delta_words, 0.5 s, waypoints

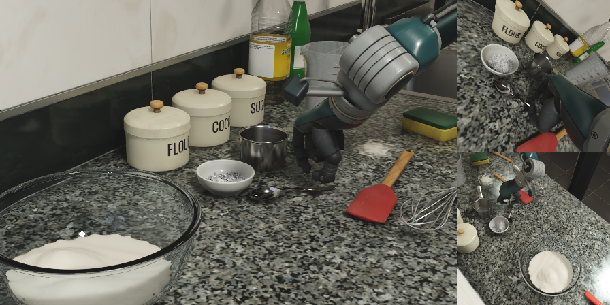R 132 369 800, 2 100 2, -39 -1 92, 5, tips 17 32 106, 18 61 107, 7 43 70, -10 41 62, -21 40 56. Camera 391, 1 38 92, 100 -2 0

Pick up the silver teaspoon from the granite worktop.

R left 1 down 8 near 2 tipaway 1 cw 1 tipleft 1 open 4t500497500i499503500m499501504r500500503l500500502
